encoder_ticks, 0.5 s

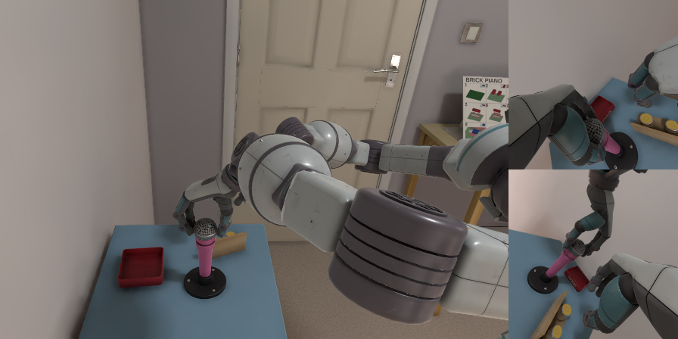R joints 73 55 -34 119 52 -62 9, 756 -230 166, 38 0 -92, 75 58 31, 39, tips 21 28 153, 33 88 155, 9 88 154. L joints 141 21 -112 98 70 -62 77, 795 -77 182, 0 1 -100, -99 14 0, 52, tips 22 -21 154, 29 -93 155, 5 -93 155. Torso joints 410. Camera 648 692 781, 4 -87 -48, -99 -9 6
2873,2677,1664,3404,2643,1347,2148,39,21,28,153,33,88,155,9,88,154,3647,2285,779,3164,2849,1342,2929,52,22,-21,154,29,-93,155,5,-93,155,410

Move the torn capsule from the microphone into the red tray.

2872,2677,1663,3403,2642,1347,2148,39,22,28,153,33,87,155,9,87,154,3648,2239,777,3141,2853,1212,3135,33,23,-42,150,29,-80,152,5,-87,153,411
